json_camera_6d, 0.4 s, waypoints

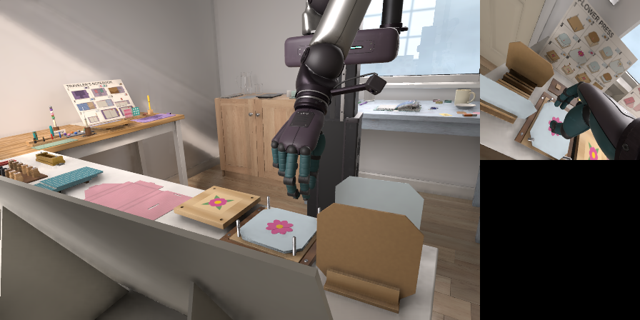R 117 49 525, 6 95 32, -56 30 -78, 30, tips 15 22 124, 23 66 125, 6 69 125, -10 40 66, -21 39 60. Base. Camera 331, -6 -95 -31
{"arm": {"position": [0.117, 0.049, 0.525], "rotation": [0.829, 0.128, -0.544, -0.556, 0.295, -0.777], "gripper": 0.030, "thumb": [0.015, 0.022, 0.124], "index": [0.023, 0.066, 0.125], "middle": [0.006, 0.069, 0.125], "ring": [-0.010, 0.040, 0.066], "little": [-0.021, 0.039, 0.060]}, "base": [0.000, 0.000, 0.000]}

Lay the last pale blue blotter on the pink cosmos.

{"arm": {"position": [0.145, 0.030, 0.508], "rotation": [0.842, 0.118, -0.527, -0.536, 0.297, -0.790], "gripper": 0.014, "thumb": [0.015, 0.031, 0.123], "index": [0.023, 0.059, 0.124], "middle": [0.006, 0.060, 0.124], "ring": [-0.010, 0.040, 0.065], "little": [-0.021, 0.039, 0.059]}, "base": [0.000, 0.000, 0.000]}
